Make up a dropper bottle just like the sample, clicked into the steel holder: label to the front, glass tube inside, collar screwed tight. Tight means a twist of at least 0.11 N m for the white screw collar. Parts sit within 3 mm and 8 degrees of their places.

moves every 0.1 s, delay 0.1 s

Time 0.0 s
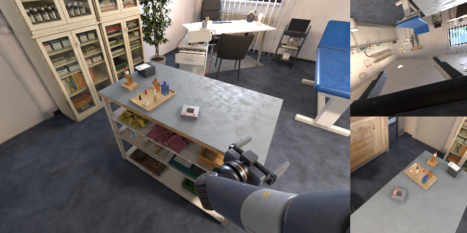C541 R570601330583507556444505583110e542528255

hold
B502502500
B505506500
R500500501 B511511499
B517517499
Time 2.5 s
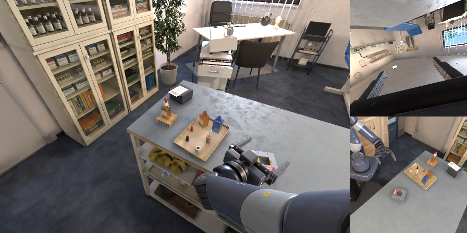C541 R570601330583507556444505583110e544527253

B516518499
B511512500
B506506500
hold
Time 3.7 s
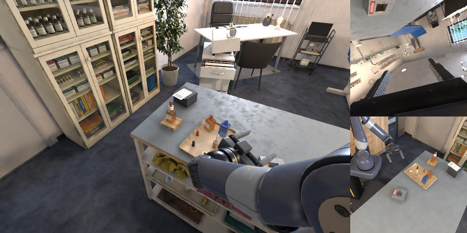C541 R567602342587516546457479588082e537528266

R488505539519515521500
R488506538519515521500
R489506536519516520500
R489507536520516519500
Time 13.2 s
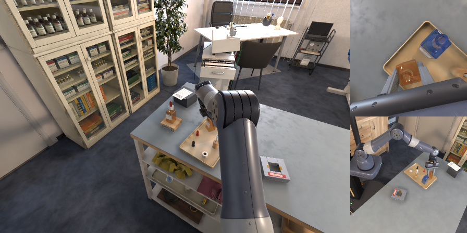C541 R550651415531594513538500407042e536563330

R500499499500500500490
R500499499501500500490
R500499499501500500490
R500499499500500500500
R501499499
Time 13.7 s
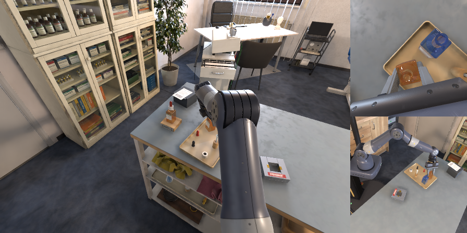C541 R550651415532594513538500407042e536563330

hold
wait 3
R500489499
R501477499
R501464499
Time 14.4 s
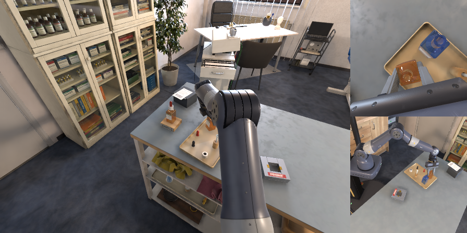C541 R550648415532594513538500407042e536562329

R503455497
R506450493
R511451487500499500500
R517456481500496500500
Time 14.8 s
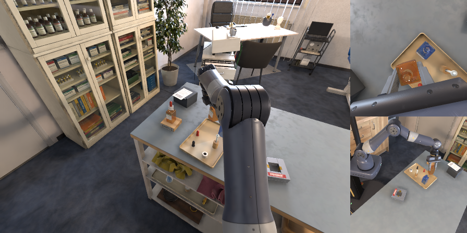C541 R552629413532594513538500408042e536556324

R523461476500492500500
R528470470500485500500
R531478467500480500500
R532486464499479501500
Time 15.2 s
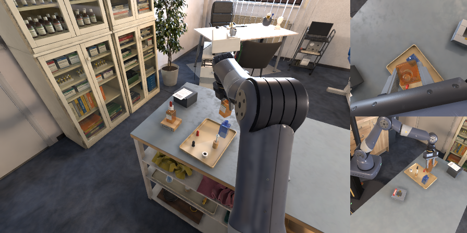C541 R563614402529594519553500415042e541544311

R534491462499480501500
R535496462500482500500
R534498462500483500500
R533499462500483500500
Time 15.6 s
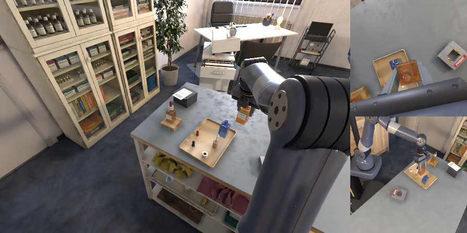C541 R577611386522594526576500435042e547535293

R534499462500482500500
R534499461499482500500
R533500462499483500500
R533503463500482500500
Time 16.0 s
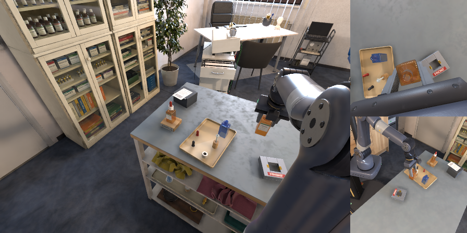C541 R592611370515594531590500457042e549531280

R531508465500481500500
R526517471500485500500
R519525479500490500500
R511530487
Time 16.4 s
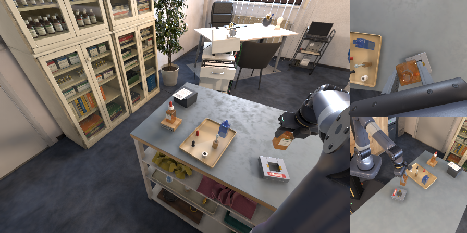C541 R604617356507594534598500479042e552530275

R506533492
R503535496
R501534498
R500529499
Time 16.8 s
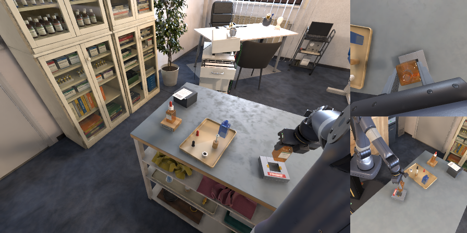C541 R607634353506594534598500481042e558532280

R499522499
R499511500
R499503500
hold
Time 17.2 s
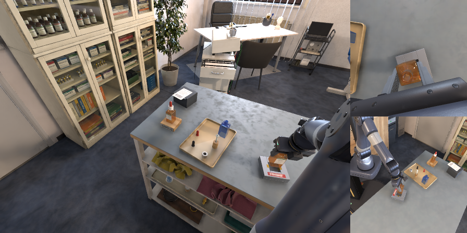C541 R607640353507594534598500481042e560533283

R500499499
R501500499500499500500
R503505497
R506511495
R505511496
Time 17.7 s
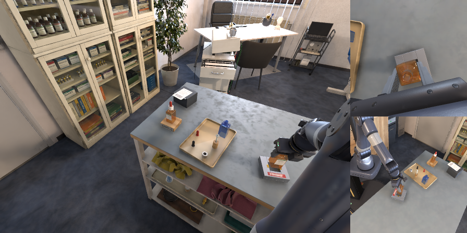C541 R608642353506594534598500482042e561533283

R502508498
R500506499
R500506499
R500504499
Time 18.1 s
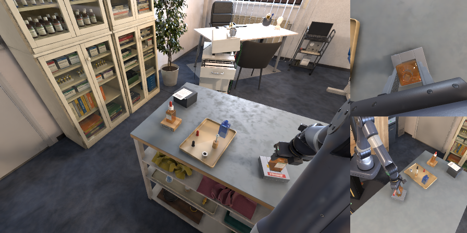C541 R609646352506594534598500482042e563535285

hold
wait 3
R500500500
hold
hold
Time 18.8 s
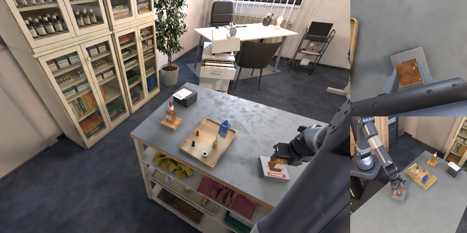C541 R609647352506594534598500482042e564535285

hold
R500504500500501500500
R500509500500503500500
R500511499500503500500
R500509499
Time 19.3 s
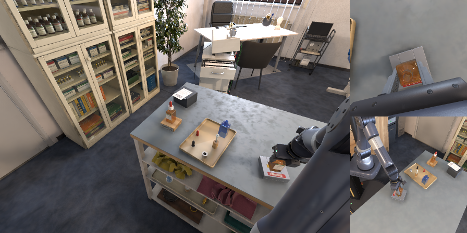C541 R609649352507594533598500480042e564536287

R500509500
R500512500
R501512500
hold
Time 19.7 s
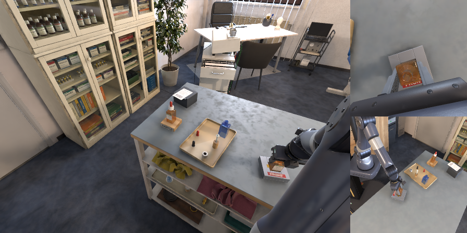C541 R609650352508594534598499479042e566536288

hold
R500507500
R500502500
R500500500
R500498500
hold
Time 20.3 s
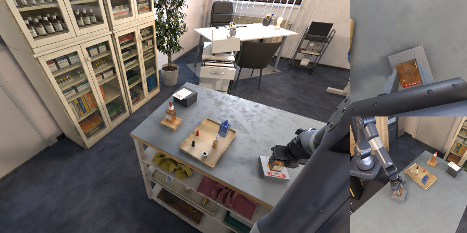C541 R609650352508594534598499479042e565536287

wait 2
R500500500500501501516
hold
R500500499499500501500
hold
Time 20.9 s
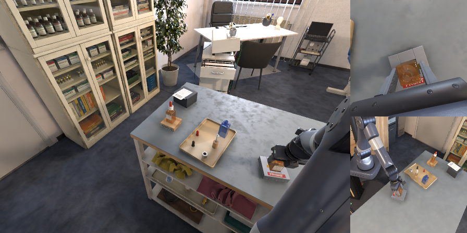C541 R609650352508594534598500479056e565536287

hold
hold
R500490500
R499478500
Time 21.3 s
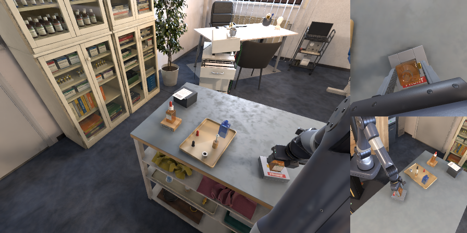C541 R609650352507594533598500479058e565536287

R498465501
R494459503500500500473
R482462510500499500500
R469472516500498500500
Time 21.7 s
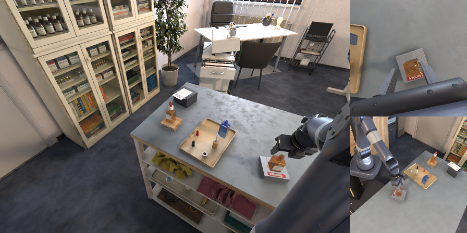C541 R607635353507594533598500479051e559532281

R461484521500497500500
R458494523500497500500
R457499524499497500500
R456500525500497501500
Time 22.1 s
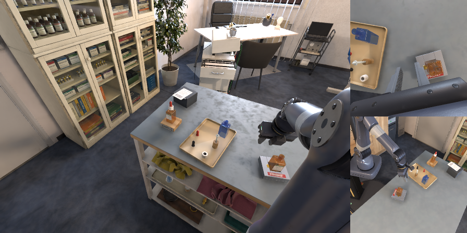C541 R589629363506594533599499483031e552531279

R455500524500497501500
R456500523500497500500
R457500524500496500500
R458500524500496501500
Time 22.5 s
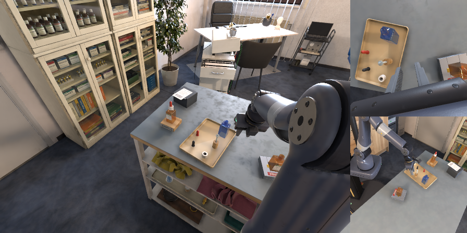C541 R570629374505594533599499487031e548531283

R460502522500497501500
R463505520500497500500
R473510514
R485512508
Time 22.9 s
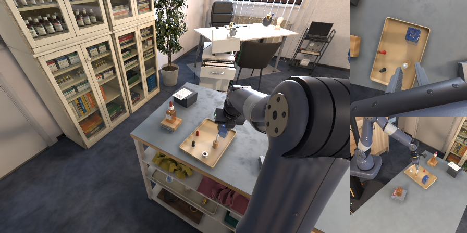C541 R553631383503595533600499492031e544533290

R494508503
hold
hold
R501500499
hold
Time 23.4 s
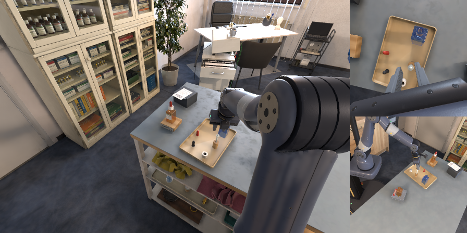C541 R550633385503594533600500492031e543535293

hold
R501508499500500500497
R501516499
R501518499500500500497
R500515499
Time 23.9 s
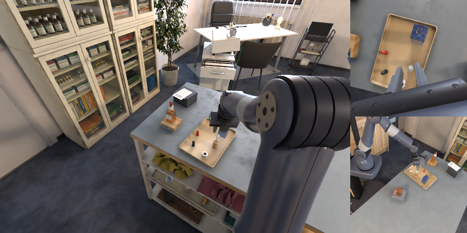C541 R550637385503594533600500492028e543535295

R500509499
hold
hold
R501499500500500500497
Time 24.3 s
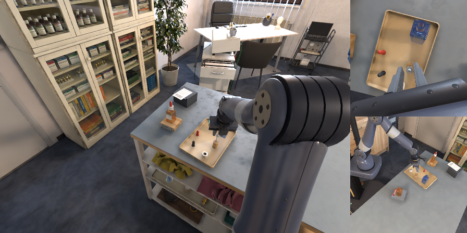C541 R550642384503594533600500492025e543536297

hold
R500500499500500500497
hold
R500499499500500500497
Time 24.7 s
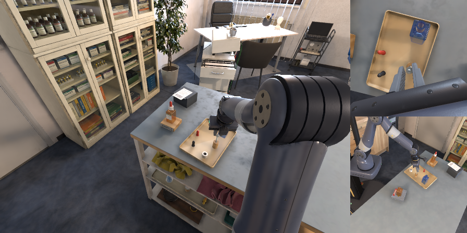C541 R550642384503595533600500492019e543536297

hold
R501499500500500500497
hold
R500500499500500500497
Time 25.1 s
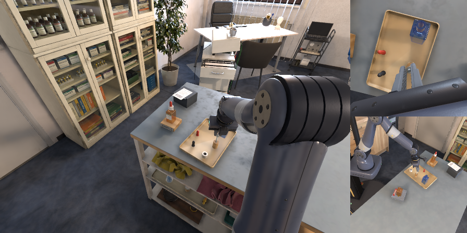C541 R550642385503595532600500492013e543536297

R500500499
R500500499500500500497
hold
hold
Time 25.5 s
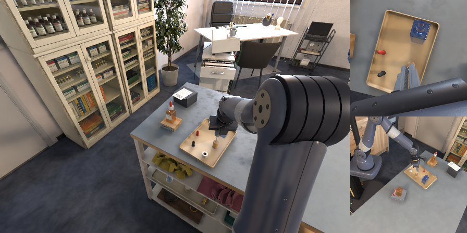C541 R550642385503595532600500492006e543537297

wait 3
R501489499
R501477500
R502465499
R505458497
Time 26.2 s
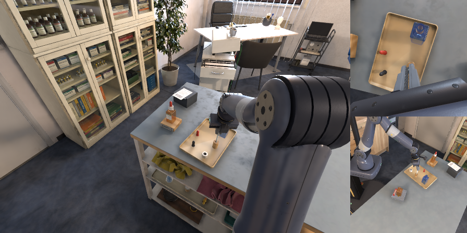C541 R550637385503595533600500492006e543535295

R516460491500504501500
R529469484500509501500
R539479478500511500500
R543487475500512499500
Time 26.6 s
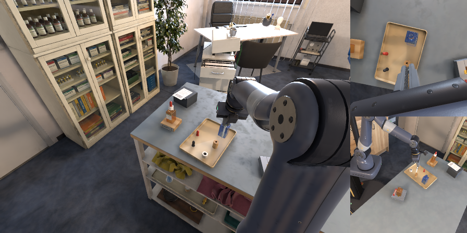C541 R557621381504595532599501486006e544532285

R544491475500512499500
R544491475500512500500
R545491475500512500500
R544490475500512499500
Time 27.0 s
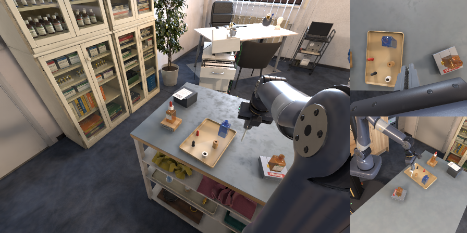C541 R576616370510594531595501469006e546530277

R544491475499512499500
R544491475499513500500
R543493476500514500500
R539495478500513499500
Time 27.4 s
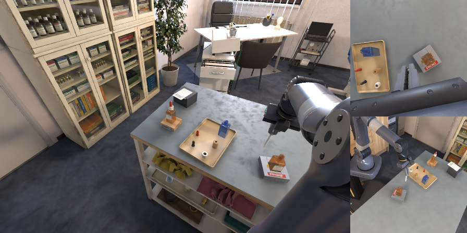C541 R595612359515595529588501452006e548529273

R529501484500508499500
R518507490
R509506494
hold
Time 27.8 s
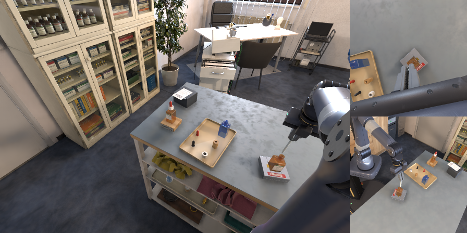C541 R608612352519594527581500441006e550529272

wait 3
R500500500
hold
R500500501
hold
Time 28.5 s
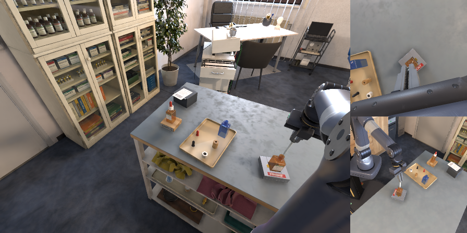C541 R609613352519594527581500441006e550529272

R500500500
hold
hold
R500506499
R499512499
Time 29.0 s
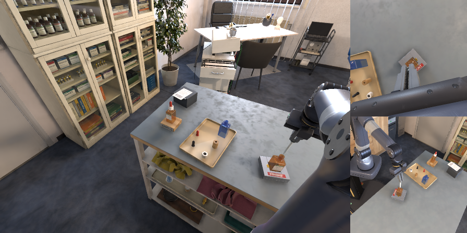C541 R609613352519594527581500441006e550529272

R499515500
R499516500
R500519499
R500523499
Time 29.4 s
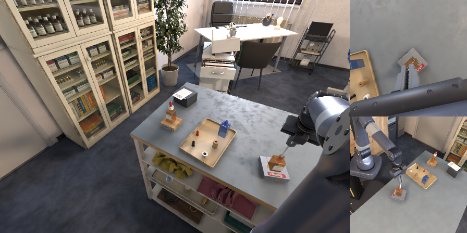C541 R609620352519594527581500441006e552530274

R500525500
R500525500
R500521499
R500514499
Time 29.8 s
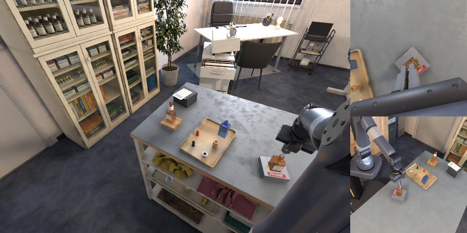C541 R609631352519594527581500441006e555531278

R500510499500501500500
R500509499
R500506500
hold
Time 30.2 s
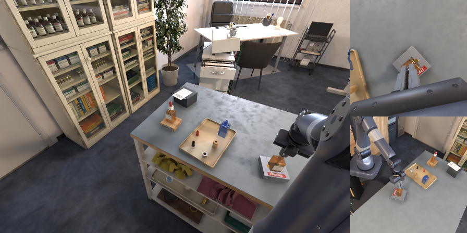C541 R609636352520594527580500440006e556532281

hold
R500500499500500500524
hold
hold
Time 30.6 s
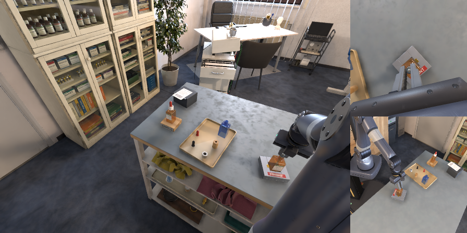C541 R609636352520594526580500440017e557532281

R500499500
hold
hold
hold
R499490500
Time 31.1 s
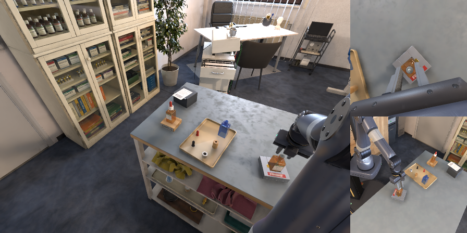C541 R609636352520594526580500440030e556532281

R497480502500499500500
R487477509500496500500
R475481517500493500500
R465493523500491500500
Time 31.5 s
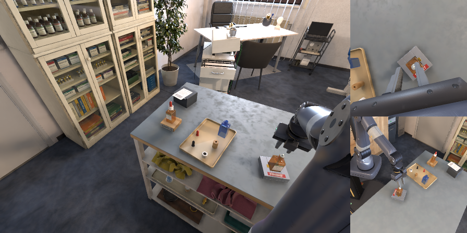C541 R605628355519594527583500444030e554531278

R461504526500490500500
R460509526500490500500
R459510526501489500500
R459510527501489501500
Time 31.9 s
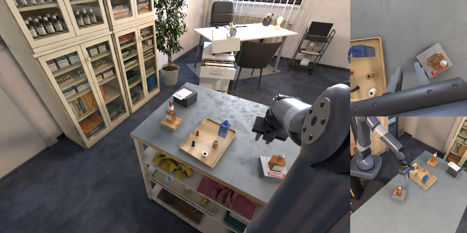C541 R588630366515594529590499456030e551531281

R459510527500489501500
R459510527500489500500
R459510527501489500500
R460510526501490501500
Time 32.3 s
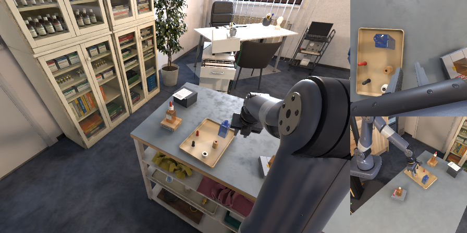C541 R570634378510594531596499472030e548533289

R460510526500490501500
R459510526500489501500
R460509526501489500500
R460509526501489500500
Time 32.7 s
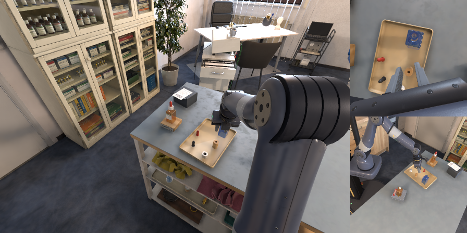C541 R552639390504594533599500487030e544537299

R460510526501489501500
R463512524501489501500
R468514521501490500500
R478515514500494500500
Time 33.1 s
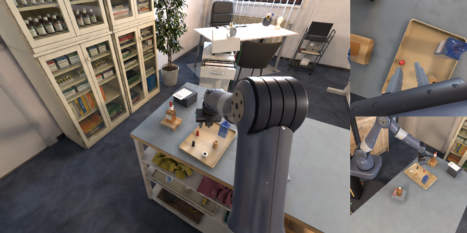C541 R535644401499594533600500504030e539543308

R488515507
R495509502
hold
R501499499
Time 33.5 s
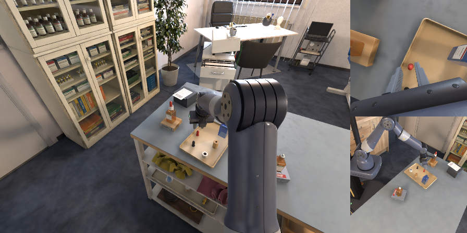C541 R530649404498594533600500507030e536547314

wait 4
R501498498
hold
hold
hold
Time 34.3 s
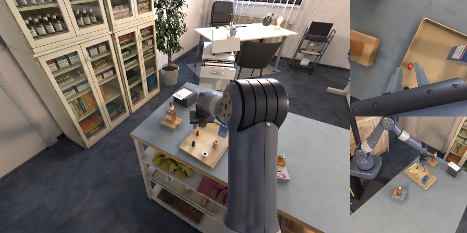C541 R530649404498594533600500507030e536547314

R501506499500500500497
R501513499
R501517499
R500516498
R500515498
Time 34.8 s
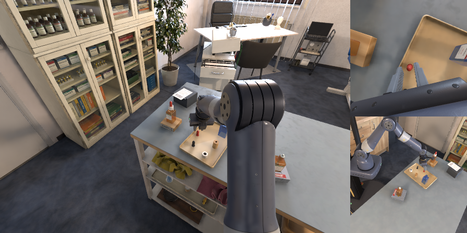C541 R530654404498594533600500507027e536549316

R500513499
R501507499
R501502499501500500497
hold
